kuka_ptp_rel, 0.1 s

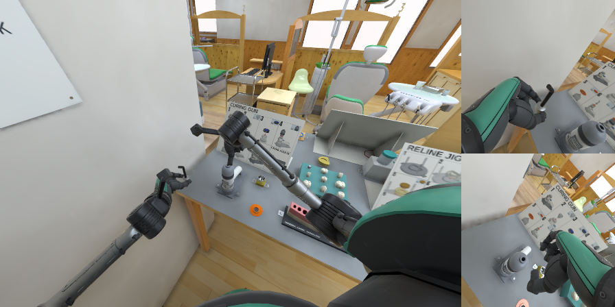R joints 30 24 -28 115 6 -106 53, 489 -179 223, 1 0 -100, 90 -43 1, 27, tips 17 17 106, 16 76 108, 6 43 74, -9 40 66, -22 39 59. L joints 22 34 -54 118 -11 -58 122, 480 1 179, 44 -70 -57, -85 -53 -1, 9, tips 14 -30 124, 15 -65 125, 7 -45 65, -10 -42 58, -22 -41 53. Torso joints 394. Base. Head -20 40. Camera 86 -29 611, 71 -26 -65, -34 -94 0

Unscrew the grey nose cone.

R: PTP_REL {A1 0.88, A2 -1.69, A3 -0.75, A4 -2.28, A5 -2.45, A6 -1.49, A7 2.88}
R: GRIP(27.3)
L: GRIP(0.0)
